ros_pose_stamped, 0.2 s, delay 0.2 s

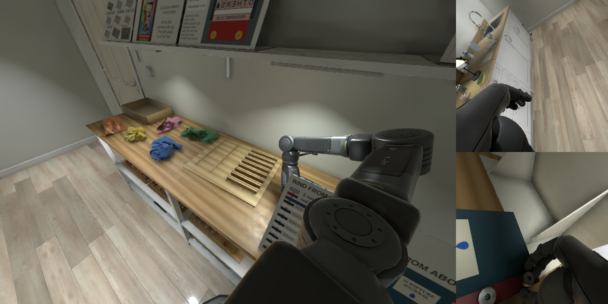R 162 -531 63, 0 0 -100, -73 68 0, 24, tips 13 27 124, 23 69 125, 6 64 124, -9 41 57, -22 40 52. L 276 381 343, 0 0 -100, -87 -50 0, 96, tips 15 12 123, 21 -106 124, 4 -106 125, -13 -107 122, -28 -104 102. Base. Head -43 39. Camera 52 -60 620, 57 -53 -62, -68 -73 0
right_pose: {position: {x: 0.1615, y: -0.5313, z: 0.0629}, orientation: {x: -0.398, y: 0.917, z: -0.001, w: 0.002}}
right_gripper: {position: 0.0240}
right_thumb: {thumb_x: 0.0133, thumb_y: 0.0274, thumb_z: 0.1240}
right_index: {index_x: 0.0234, index_y: 0.0690, index_z: 0.1255}
right_middle: {middle_x: 0.0061, middle_y: 0.0637, middle_z: 0.1238}
right_ring: {ring_x: -0.0095, ring_y: 0.0407, ring_z: 0.0574}
right_little: {little_x: -0.0219, little_y: 0.0402, little_z: 0.0522}
left_pose: {position: {x: 0.2756, y: 0.3806, z: 0.3433}, orientation: {x: -0.866, y: 0.500, z: 0.000, w: 0.001}}
left_gripper: {position: 0.0960}
left_thumb: {thumb_x: 0.0151, thumb_y: 0.0120, thumb_z: 0.1231}
left_index: {index_x: 0.0211, index_y: -0.1057, index_z: 0.1242}
left_middle: {middle_x: 0.0040, middle_y: -0.1062, middle_z: 0.1253}
left_ring: {ring_x: -0.0125, ring_y: -0.1069, ring_z: 0.1215}
left_little: {little_x: -0.0281, little_y: -0.1044, little_z: 0.1022}
base: {forward: 0.0000, left: 0.0000, turn_left: 0.000}
head: {pan: -0.753, tilt: 0.673}

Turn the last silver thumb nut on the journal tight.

right_pose: {position: {x: 0.1626, y: -0.5311, z: 0.0632}, orientation: {x: -0.453, y: 0.891, z: -0.002, w: -0.002}}
right_gripper: {position: 0.0000}
right_thumb: {thumb_x: 0.0145, thumb_y: 0.0368, thumb_z: 0.1248}
right_index: {index_x: 0.0235, index_y: 0.0591, index_z: 0.1256}
right_middle: {middle_x: 0.0061, middle_y: 0.0574, middle_z: 0.1253}
right_ring: {ring_x: -0.0095, ring_y: 0.0407, ring_z: 0.0664}
right_little: {little_x: -0.0209, little_y: 0.0392, little_z: 0.0592}
left_pose: {position: {x: 0.2751, y: 0.3810, z: 0.3434}, orientation: {x: -0.866, y: 0.500, z: -0.001, w: 0.001}}
base: {forward: -0.0001, left: 0.0000, turn_left: 0.000}
head: {pan: -0.751, tilt: 0.672}
